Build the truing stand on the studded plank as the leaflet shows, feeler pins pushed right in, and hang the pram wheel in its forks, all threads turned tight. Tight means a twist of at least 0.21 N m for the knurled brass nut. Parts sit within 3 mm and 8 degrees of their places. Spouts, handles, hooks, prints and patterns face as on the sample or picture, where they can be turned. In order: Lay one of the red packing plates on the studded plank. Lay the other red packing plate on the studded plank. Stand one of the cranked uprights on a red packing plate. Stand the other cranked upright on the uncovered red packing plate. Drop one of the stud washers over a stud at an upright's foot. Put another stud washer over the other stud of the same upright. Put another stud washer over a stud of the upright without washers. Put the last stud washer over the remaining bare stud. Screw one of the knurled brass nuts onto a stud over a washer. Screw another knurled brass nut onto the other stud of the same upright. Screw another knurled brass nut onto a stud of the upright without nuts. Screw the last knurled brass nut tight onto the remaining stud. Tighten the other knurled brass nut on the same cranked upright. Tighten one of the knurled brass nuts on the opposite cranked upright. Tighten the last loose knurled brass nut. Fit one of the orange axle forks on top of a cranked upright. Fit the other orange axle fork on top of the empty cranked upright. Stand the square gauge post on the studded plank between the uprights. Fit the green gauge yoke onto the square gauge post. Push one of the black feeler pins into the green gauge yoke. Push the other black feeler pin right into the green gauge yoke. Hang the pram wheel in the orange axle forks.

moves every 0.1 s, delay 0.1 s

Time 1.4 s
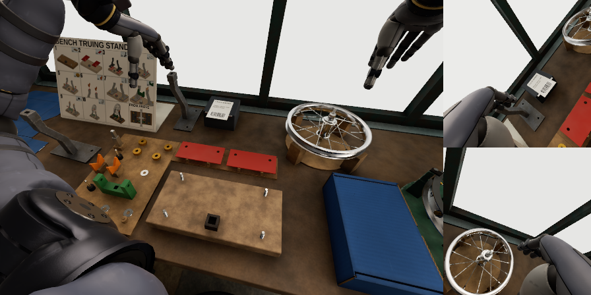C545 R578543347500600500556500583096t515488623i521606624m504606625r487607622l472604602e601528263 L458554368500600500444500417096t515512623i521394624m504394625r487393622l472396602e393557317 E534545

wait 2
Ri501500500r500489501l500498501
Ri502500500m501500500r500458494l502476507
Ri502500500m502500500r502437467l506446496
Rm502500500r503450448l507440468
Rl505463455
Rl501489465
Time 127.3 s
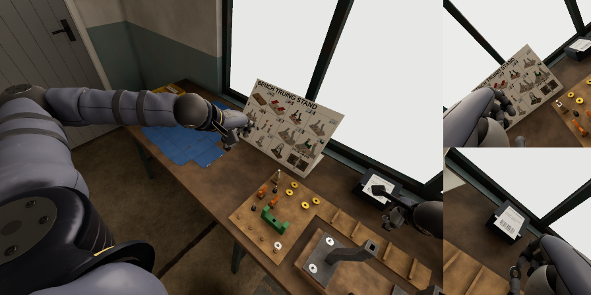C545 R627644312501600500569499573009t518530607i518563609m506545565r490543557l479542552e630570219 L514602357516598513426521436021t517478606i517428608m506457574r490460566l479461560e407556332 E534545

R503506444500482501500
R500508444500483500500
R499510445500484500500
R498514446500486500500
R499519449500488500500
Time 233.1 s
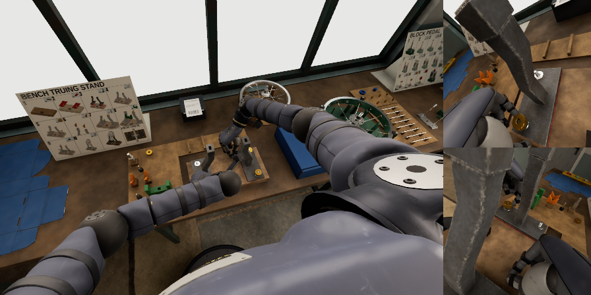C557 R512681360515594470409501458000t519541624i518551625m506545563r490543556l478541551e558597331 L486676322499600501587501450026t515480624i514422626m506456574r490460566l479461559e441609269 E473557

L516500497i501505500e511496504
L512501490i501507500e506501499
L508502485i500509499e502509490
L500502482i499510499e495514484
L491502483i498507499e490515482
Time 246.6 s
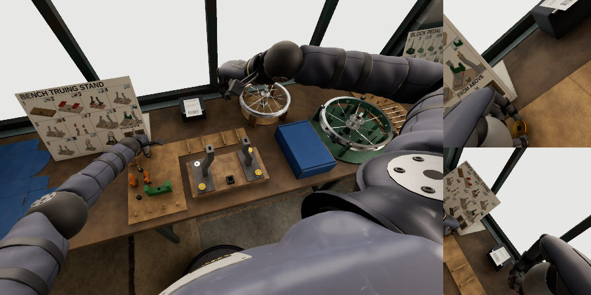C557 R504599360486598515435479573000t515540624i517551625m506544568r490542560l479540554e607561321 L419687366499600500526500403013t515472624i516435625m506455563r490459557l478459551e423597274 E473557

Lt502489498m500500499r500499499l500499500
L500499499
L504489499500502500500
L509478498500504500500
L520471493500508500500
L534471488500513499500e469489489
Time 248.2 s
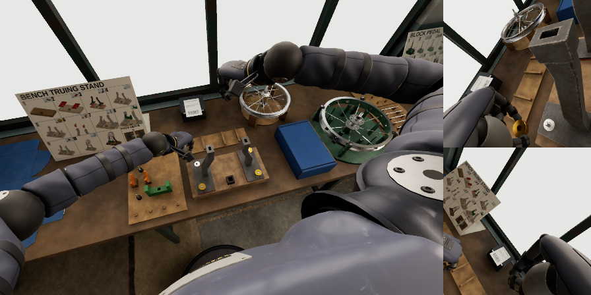C557 R504599361486598515435479573000t515540624i517551625m506544568r490542560l479540554e607561321 L470664350500600501455501411012t516472624i516435625m506455562r490458556l478458551e408589272 E473557

L507518497e509505503
L501507500e503502500
Le500500499
hold
hold
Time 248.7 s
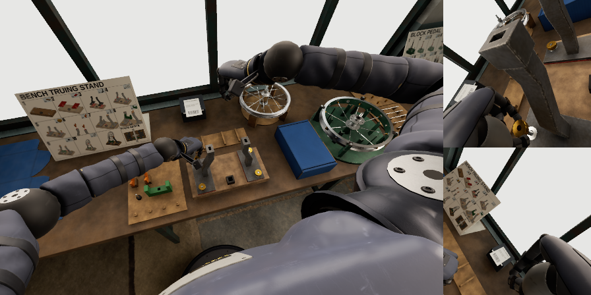C557 R504599360486598515435479573000t515540624i517551625m506544568r490542560l479540554e607561321 L476670348500600500450500414012t516472624i516435625m506455562r490458556l478458551e413591273 E473557

L500502500
L500504500
L500505500
L500505500
L500505500
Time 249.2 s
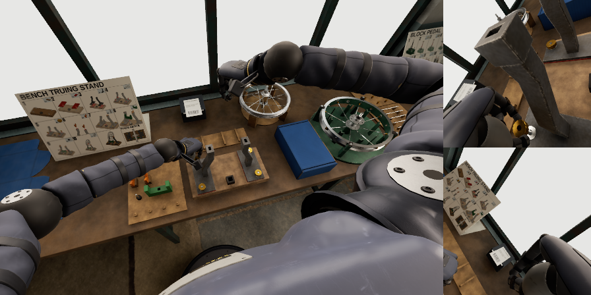C557 R504599360486598515435479573000t515540624i517551625m506544568r490542560l479540554e607561321 L475672348500600500450500414012t516472624i516435625m506455562r490458556l478458551e413592273 E473557

L500505500
L500505500
L500504500
L500505499
L500507499
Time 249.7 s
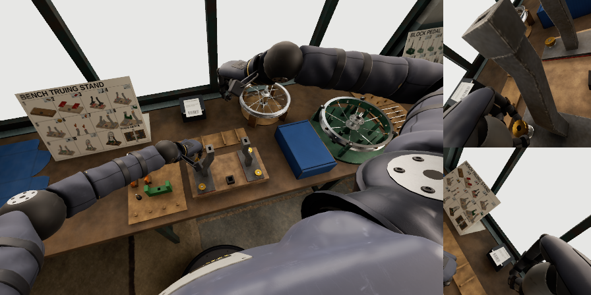C557 R504599361486598515435479573000t515540624i517551625m506544568r490542560l479540554e607561321 L475674349500600500450500414012t516472624i516435625m506455562r490458556l478458551e415593273 E473557

L500507500
hold
hold
hold
hold
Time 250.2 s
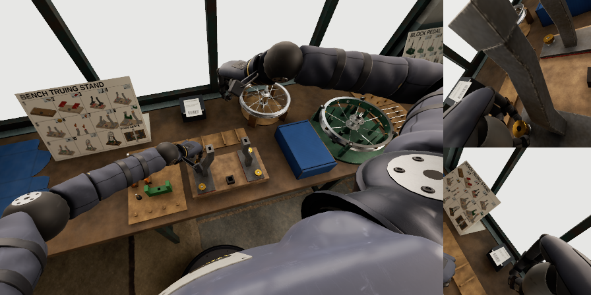C557 R504599361486598515435479573000t515540624i517551625m506544568r490542560l479540554e607561321 L475676348500600500450500414013t516473624i516435625m506455562r490458556l478458551e415594273 E473557

R501513500500496499500 Lt501492498i500506499
R503527499500490498500 Lt500498500i500502500
R505538499500482497500 Lt500501500i500499500
R505543499500477497500 Lt500502500i500498500
R505544499499475497500 Lt500503500i500497500
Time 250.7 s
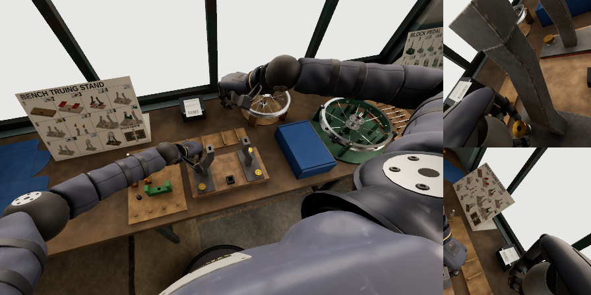C557 R505611360487598513421482559000t515540624i517551625m506544568r490542560l479540554e608562319 L475676348500600500450500414015t515474625i516434625m506455562r490458556l478458551e415594273 E473557

R505541499500474496500 Lt500505500i500496500m500500501r500500501
R504537500500474496500 Lt500505500i500496500m500501505r500501504l500500503
R503535500500474496500i500497499 Li500496500m500502507l501502505
R503534499500474497500 Lm500502507r500501507l501504504
R503534498500473497500 Lm500500506r500501505l501502504
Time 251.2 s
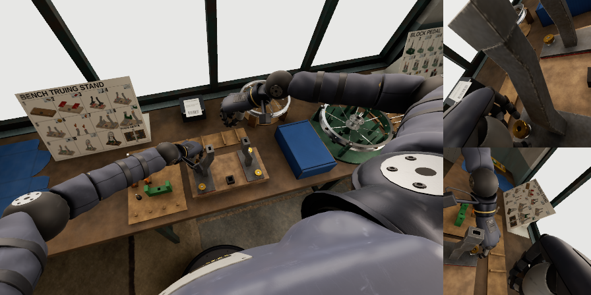C557 R508632360489599506402488517000t515540624i517552625m506544568r490542560l479540554e606565320 L475676348500600500450500414022t515480625i516428625m506457568r490459560l478459555e415594273 E473557

R503534499501473497500i501497499 L500500500m500499504r500501504l500501503
R503534499501473496500 Lm500499503r500500502
R503534499500474496500 Ll500500502
R503535498500474497500 Lr500500501
R503538498500474497500
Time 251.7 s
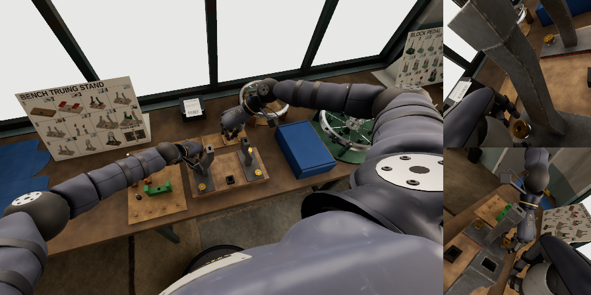C557 R510650359494600501405494470000t515540624i518552626m506544568r490542560l479540554e596576325 L475676348500600500450500414024t515480625i516427625m506456574r490460566l478461559e415594273 E473557

R504541498501474496500
R504545499501475496500e464520510
R504547499500477496500
R502542500500485498500
R501533499501493499500
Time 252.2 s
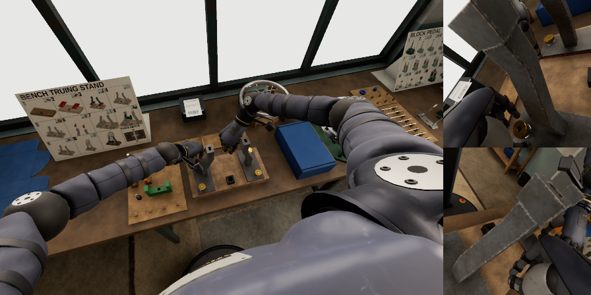C557 R512674358499600499427499432000t515540624i518552626m506544568r490542560l479540554e579588330 L475676348500600500450500414024t515480625i516427625m506456574r490460566l478461560e416594273 E473557

R501518500
R501506500
hold
hold
R499503501500500499500
